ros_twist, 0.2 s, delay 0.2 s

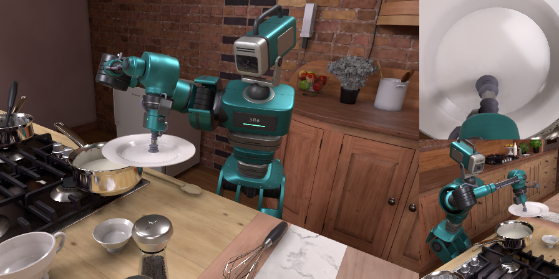R 466 -190 163, 28 0 -96, 67 -71 20, 0. Camera 1048 70 442, -91 -21 -35, -24 97 6

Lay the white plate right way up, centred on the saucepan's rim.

twist: {linear: {x: -0.087, y: -0.183, z: -0.002}, angular: {x: -0.03, y: 0.17, z: -0.50}}
gripper: {position: 0.000}
